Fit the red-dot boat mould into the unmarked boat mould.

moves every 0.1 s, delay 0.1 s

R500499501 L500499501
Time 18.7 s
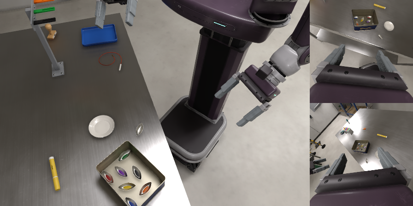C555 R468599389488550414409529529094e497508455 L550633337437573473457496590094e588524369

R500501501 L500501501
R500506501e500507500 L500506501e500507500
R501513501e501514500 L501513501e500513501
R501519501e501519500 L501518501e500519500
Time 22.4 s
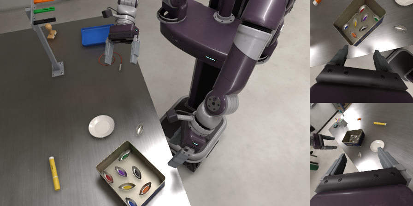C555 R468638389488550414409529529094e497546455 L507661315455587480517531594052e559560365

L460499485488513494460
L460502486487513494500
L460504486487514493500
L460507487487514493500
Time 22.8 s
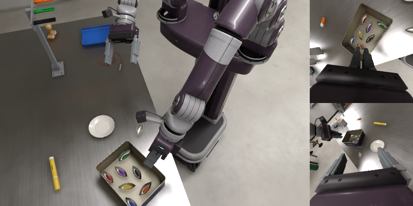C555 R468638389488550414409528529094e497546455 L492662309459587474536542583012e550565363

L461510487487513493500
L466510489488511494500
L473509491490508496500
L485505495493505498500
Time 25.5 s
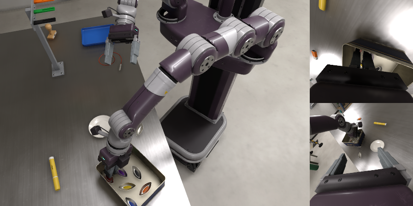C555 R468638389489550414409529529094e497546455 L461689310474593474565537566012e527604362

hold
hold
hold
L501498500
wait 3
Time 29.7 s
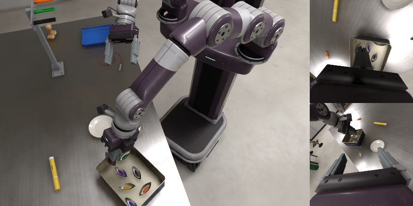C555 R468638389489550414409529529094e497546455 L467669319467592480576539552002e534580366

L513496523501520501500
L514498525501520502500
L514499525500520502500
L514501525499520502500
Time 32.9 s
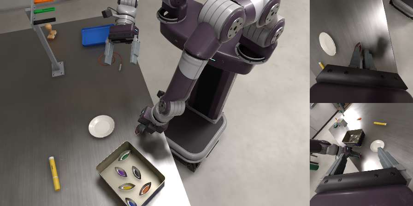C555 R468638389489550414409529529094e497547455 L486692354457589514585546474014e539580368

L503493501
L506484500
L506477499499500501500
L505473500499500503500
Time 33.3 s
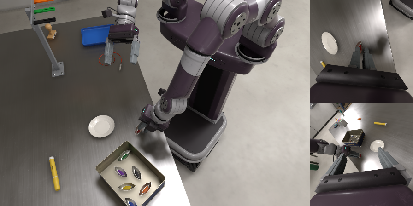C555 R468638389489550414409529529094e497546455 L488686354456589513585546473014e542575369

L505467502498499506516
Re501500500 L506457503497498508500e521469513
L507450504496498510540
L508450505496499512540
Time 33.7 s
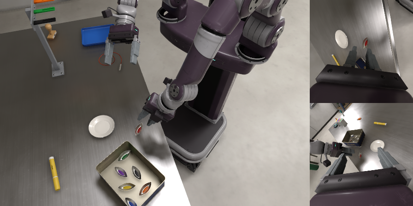C555 R468638389489550414409529529094e497547455 L489672354448585509581553473045e548566373

L508454506495499512520
L507464505496499510500
L505477504497499507500
L503489502
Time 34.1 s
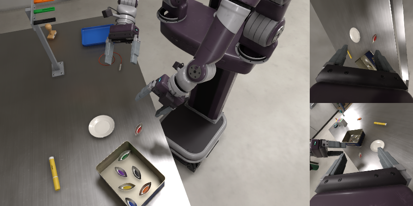C555 R468638389489550414409529529094e497547455 L492653356434575502571564471080e562555383

L501497501500500501500
hold
hold
hold
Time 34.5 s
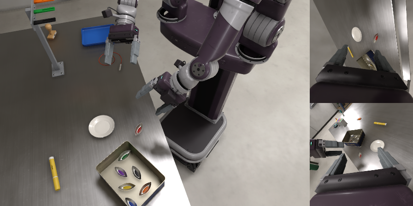C555 R468638389489550414409529529094e497547455 L492653356433574502571564471080e562554383

hold
hold
hold
hold
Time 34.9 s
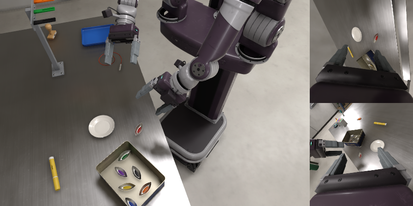C555 R468638389489550414409529529094e497547455 L492653356433574502571564471080e562554383

hold
hold
hold
hold
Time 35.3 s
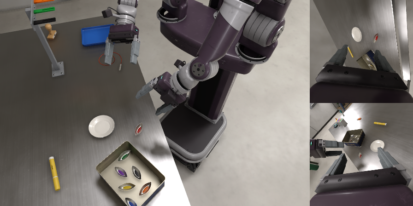C555 R468638389489550414409529529094e497547455 L492653356433574502571564471080e562554383

done
